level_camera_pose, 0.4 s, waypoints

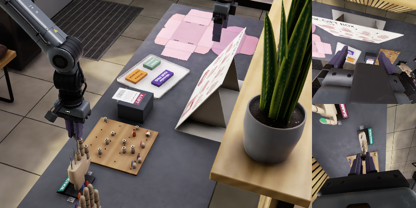R -218 926 985, 0 100 1, -94 0 35, 15. L 253 787 1385, 0 100 0, -35 0 -94, 94. Base. Camera 1163, 2 63 77, 100 -3 0
R446731496500600501406500535015 L563697596500600500465500406094 B500500500

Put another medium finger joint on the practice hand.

R446736496500600501406500535000
